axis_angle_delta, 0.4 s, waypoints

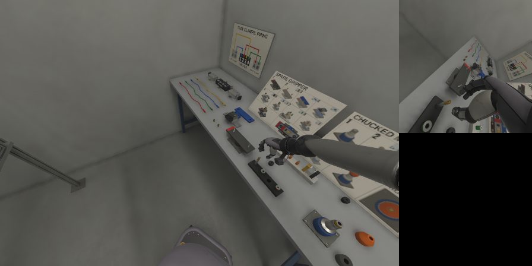R 552 -36 143, 0 -1 -100, 63 78 -1, 27, tips 12 20 105, 20 59 106, 5 59 106, -9 34 55. Base. Camera 118 40 655, 56 35 -75, 53 -85 0

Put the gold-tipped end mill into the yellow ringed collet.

position: 0.4 0.9 -8.6; rotation: 0.09 -0.03 1.00 4.3; gripper: 2.7; thumb: 0.0 0.0 0.0; index: 0.0 0.0 0.0; middle: 0.0 0.0 0.0; ring: 0.0 0.0 0.0
base: 0.0 0.0 0.0
